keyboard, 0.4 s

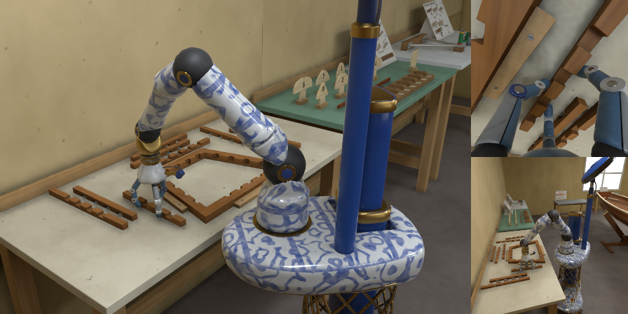R -260 771 1328, 0 100 0, -65 0 -76, 60, tips 0 -8 147, 46 25 146, -48 25 146. Base. Camera 791, 0 42 91, 100 1 0

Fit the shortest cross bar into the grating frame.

> d6 r32 w13 e3 x15
